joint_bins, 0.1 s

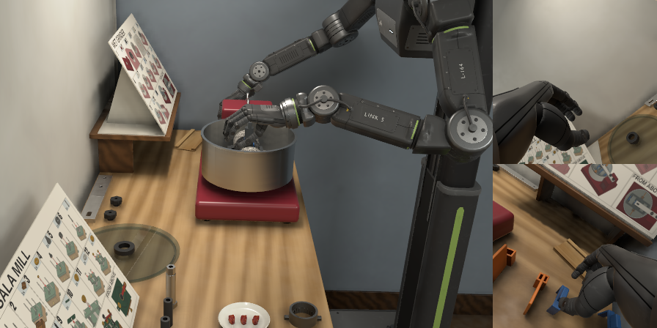R joints 17 49 -39 62 79 -24 -11, 501 -401 76, 0 21 -98, 100 -1 0, 20, tips 13 17 104, 13 62 105, 5 37 62, -9 34 55, -18 33 50. L joints -14 39 0 121 3 -34 36, 501 309 304, 58 0 -82, -82 0 -58, 22, tips 12 -22 104, 18 -57 106, 3 -57 106, -11 -58 102, -23 -59 92. Torso joints 923. Base. Camera 542 1551 795, -5 -91 -40, -100 3 5

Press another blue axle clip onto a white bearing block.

128 128 128 128 128 128 128 64 128 128 128 128 128 128 128 128 128 128 128 128 128 128 128 128 128 128 128 128 128 128 71 128 128 128 128 128 128 128 128 128 128 128 128 128 128 128 128 128 128 128
